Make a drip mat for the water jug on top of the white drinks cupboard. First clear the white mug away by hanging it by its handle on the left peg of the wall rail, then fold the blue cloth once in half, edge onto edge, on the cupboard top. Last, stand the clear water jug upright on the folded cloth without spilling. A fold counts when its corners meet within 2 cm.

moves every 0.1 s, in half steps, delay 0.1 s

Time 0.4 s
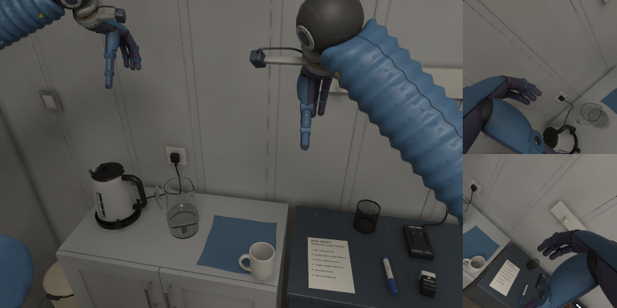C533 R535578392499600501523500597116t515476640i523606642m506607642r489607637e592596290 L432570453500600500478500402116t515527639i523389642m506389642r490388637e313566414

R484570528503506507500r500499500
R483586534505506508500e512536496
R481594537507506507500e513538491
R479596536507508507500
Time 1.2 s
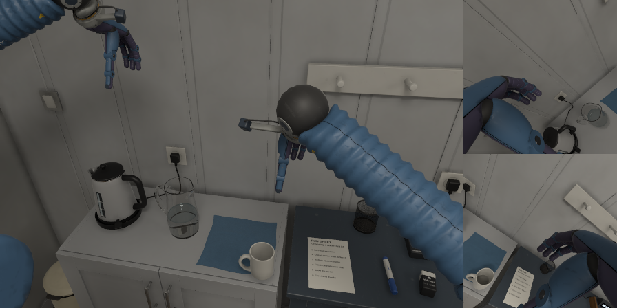C533 R528616408489599508532496595112t515479641i523605642m506605642r490606637e596610290 L432570453500600500478500402116t515527639i523389642m506389642r490388637e313566414

R481594537507506507500
R481598537506508509500
R481598537506508509500
R481596537507508507500e504518517
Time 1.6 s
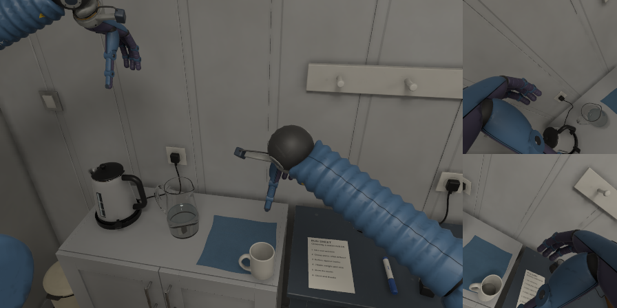C533 R524637417484598513537494593112t515479641i523605642m506605642r490606637e597615292 L432570453500600500478500402116t515527639i523389642m506389642r490388637e313566414

R481596537507508507500e501512520
R478596538506506509500
R479596536505506508500
R482596536506508506500
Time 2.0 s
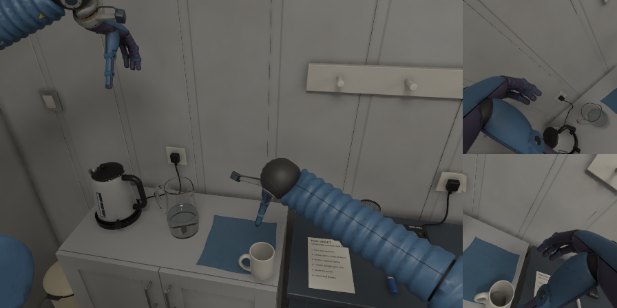C533 R519661426479596518543493590112t515479641i523605642m506605642r490606637e598619299 L432570453500600500478500402116t515527639i523389642m506389642r490388637e313566414

R486594529506508506500e501520532
R489594521506506506500e500518526
R490590512504504505500e500520522
R492590505503502502500e504528517
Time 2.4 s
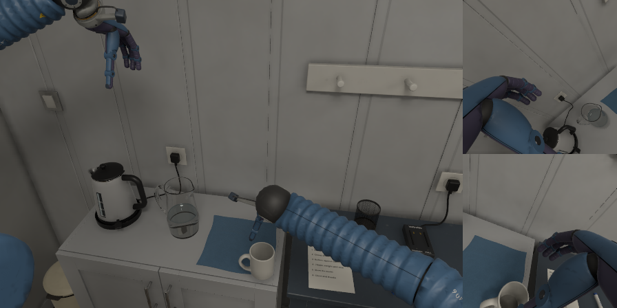C533 R517682432475594522547492588112t515479641i523605642m506605642r490606637e598623304 L432570453500600500478500402116t515527639i523389642m506389642r490388637e313566414

R497580501503502502500e501526513
R498568499
R498556496
R497532498
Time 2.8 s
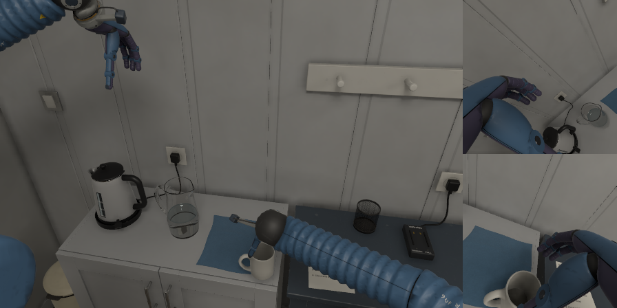C533 R517697432475594524548491587112t515479641i523605642m506605642r490606637e598628306 L432570453500600500478500402116t515527639i523389642m506389642r490388637e313567414

R497516498500502500500
hold
hold
R498496499
hold
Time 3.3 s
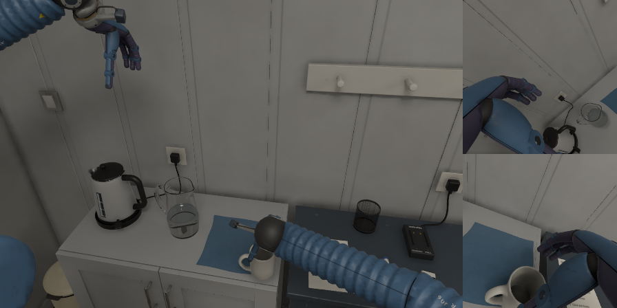C533 R517700432475594524549491587112t515479641i523605642m506605642r490606637e598629307 L432570453500600500478500402116t515527639i523389642m506389642r490388637e313566414

hold
R497494498
R497492498
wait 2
R498498499
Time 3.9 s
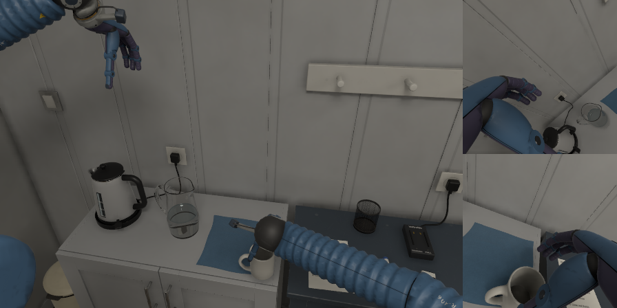C533 R517700432475594524549491587112t515479641i523605642m506605642r490606637e598629307 L432570453500600500478500402116t515527639i523389642m506389642r490388637e313566414

R498508499t500502501r500497500
R498522499t500507502i500497500m500498500
R500542500502498501500t500502500i500499500m500499500r500499500
R500554500t500501500i500498500m500499500r500499500
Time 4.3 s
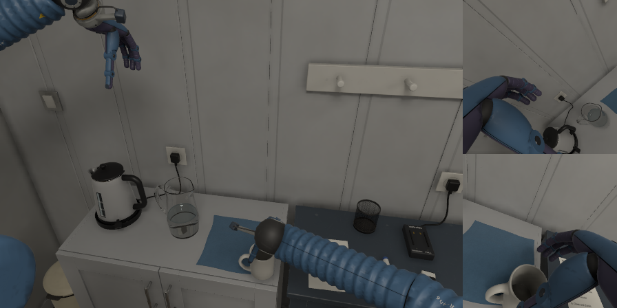C533 R517705432474594524548491587105t515484642i523603642m506604642r490603637e598631308 L432570453500600500478500402116t515527639i523389642m506389642r490388637e313566414

R500554500t500508502i500494501m500496500e499514516
R500546500t500498500i500499500m500498500e498510518
R498530499e499506513
R497520498
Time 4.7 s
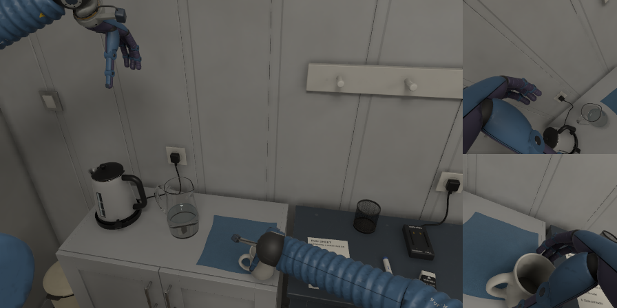C533 R517714433474593524548491587103t515484643i523601643m506601642r490602637e598633310 L432570453500600500478500402116t515527639i523389642m506389642r490388637e313566414

R498506499t500499499
hold
hold
hold
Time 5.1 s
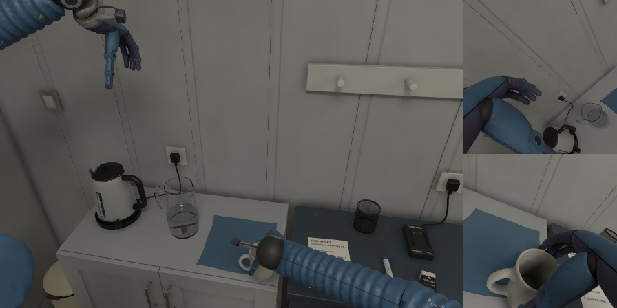C533 R517717433474593524548491587106t515481641i523602642m506602642r490602637e598634310 L432570453500600500478500402116t515527639i523389642m506389642r490388637e313566414

Rt500502500i500498500m500498500r500498500
Rt500506500i500495500m500495500r500495500
Rt500506503i500492500m500492500r500492500
Rt500508501i500490500m500490500r500490500
Rt500511500i500490500m500490500r500490500
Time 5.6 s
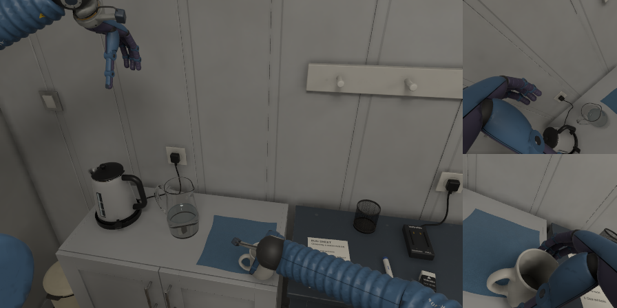C533 R517717433474593524548491587090t515488644i523593642m506593642r490593637e598634310 L432570453500600500478500402116t515527639i523389642m506389642r490388637e313566414

Rt500512499i500490500m500501500r500490500
R497496498t499504499i500490500m500503500r500490500
Rt500503500i501500500r500495500
Rt501509502i500497500m500494500r500501500
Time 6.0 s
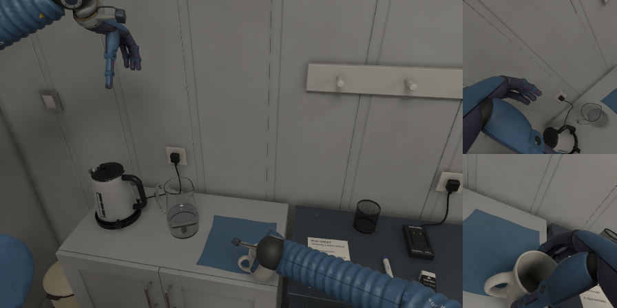C533 R517716433474593524548491587089t515487641i524590643m506593642r489586638e598634310 L432570453500600500478500402116t515527639i523389642m506389642r490388637e313566414

Rt501525502i499486498m500491499r500499499
Rt500533501i498477497m500486498
Rr500496499
Rt500528502i498473497m500483498r501495500
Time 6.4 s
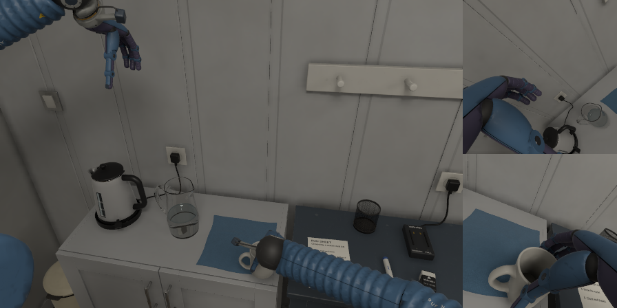C533 R517716433474594524548491587088t516494641i524596642m505597642r489592638e598634310 L432570453500600500478500402116t515527639i523389642m506389642r490388637e313566414

Rt499524502m501479498r501494500
Rt499524501
R498494499
R498486499
R498474499499502502500
R498454499500502504500
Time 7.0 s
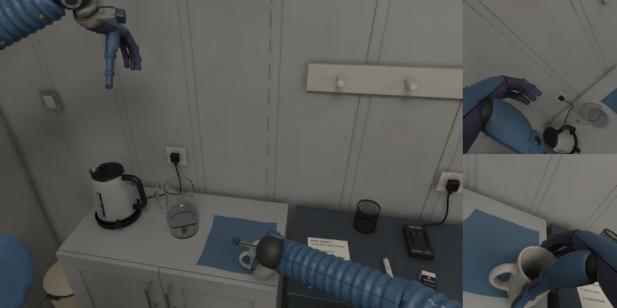C533 R517715433474594524549491587087t516495642i524597642m506598643r489593638e598633310 L432570453499600500478500402116t515527639i523389642m506389642r490388637e313566414

R500436500501502506500
R509420504500502507500
R519412507500504512500e501480472
R533408515499504516500t498524501r501494499e501482469
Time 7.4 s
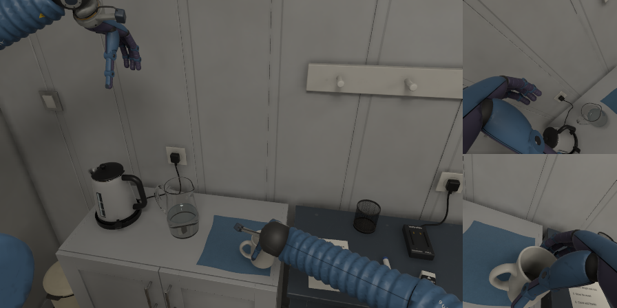C533 R519702433470592524550494586087t516495642i524597642m506598643r489593638e599631306 L432570453500600500478500402116t515527639i523389642m506389642r490388637e313566414

R546410518500506519500e502488463
R559410524499508521500
R562414526499508523500
R564412530499508523500
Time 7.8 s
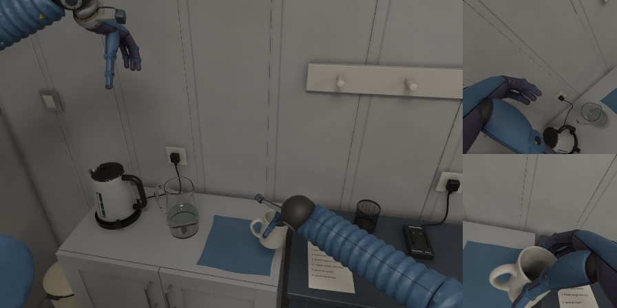C533 R529684438458587525555503584087t515495642i524597642m506598643r490594638e599628298 L432570453499600500479500402116t515527639i523389642m506389642r490388637e313566414

R565414528499510523500
R566414526501510524500
R564414527501508524500e498490499
R564412527499508523500e497484508
